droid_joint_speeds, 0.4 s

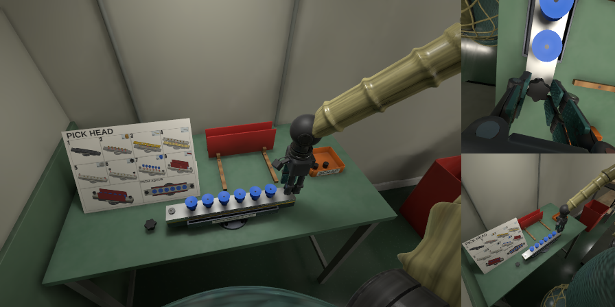R joints 154 49 -3 134 98 42 -23, 487 -395 976, 0 0 -100, 95 -30 0, 34. Torso joints 725. Base. Head -22 44. Camera 126 -32 1577, 67 -27 -69, -38 -93 0

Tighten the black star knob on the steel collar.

[-0.02, -0.21, -0.09, 0.00, 0.11, -0.22, 1.90, 1.00, 0.001, 0.000, 0.000, 0.000, 0.00, 0.00]
